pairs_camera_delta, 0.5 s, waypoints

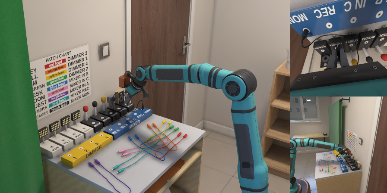R -101 24 1968, -44 67 60, -54 34 -77, 11. Camera 949, 2 -91 -41

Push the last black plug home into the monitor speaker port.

position x=-4 y=-40 z=+95 rotation rx=+7.4 ry=-30.2 rz=+6.6 grip=-11
